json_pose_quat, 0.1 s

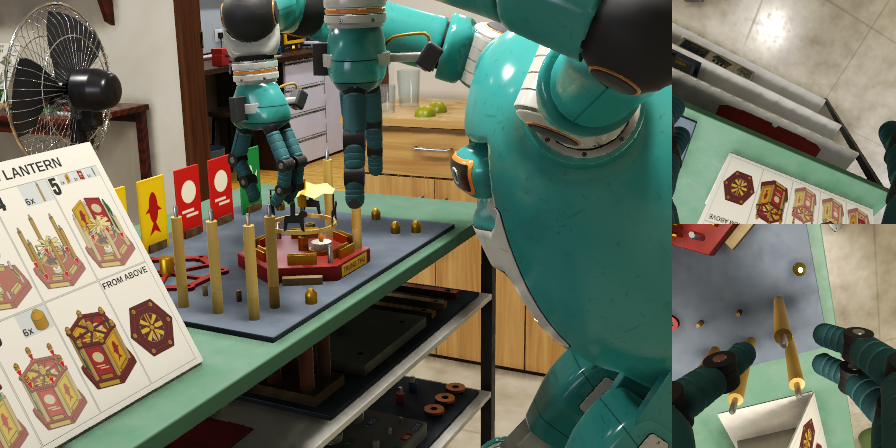R 442 49 173, -4 3 -100, -74 67 5, 38, tips 0 -28 145, 12 27 146, -12 27 147. L 327 354 254, 0 1 -100, 11 99 1, 126, tips 0 75 145, 12 -74 147, -12 -74 147. Base. Camera 355 1257 445, 0 -97 -26, -100 1 -4
{"right": {"position": [0.442, 0.049, 0.173], "rotation": [0.014, 0.407, -0.913, -0.023], "gripper": 0.038, "thumb": [0.000, -0.028, 0.145], "index": [0.012, 0.027, 0.146], "middle": [-0.012, 0.027, 0.147]}, "left": {"position": [0.327, 0.354, 0.254], "rotation": [0.000, 0.053, 0.999, 0.003], "gripper": 0.126, "thumb": [0.000, 0.075, 0.145], "index": [0.012, -0.074, 0.147], "middle": [-0.012, -0.074, 0.147]}, "base": [0.000, 0.000, 0.000]}

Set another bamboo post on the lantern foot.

{"right": {"position": [0.445, 0.049, 0.157], "rotation": [0.014, 0.411, -0.911, -0.022], "gripper": 0.030, "thumb": [0.000, -0.024, 0.145], "index": [0.012, 0.023, 0.146], "middle": [-0.012, 0.023, 0.147]}}
